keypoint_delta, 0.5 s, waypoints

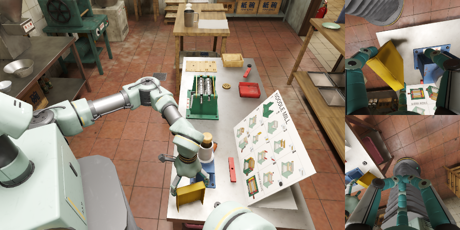R 77 541 86, 0 100 0, -86 0 -52, 0, tips 0 -8 146, 6 5 147, -7 4 146. L 35 724 405, 0 100 0, -28 0 96, 115, tips 0 61 147, 59 -33 146, -59 -33 146. Base. Camera 853, -2 69 72, 100 3 0

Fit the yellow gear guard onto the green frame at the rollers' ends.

R500500500t500502499i495498498m505498498 L500500500501499495499499504t500490500i499499500m499498500 B500500500
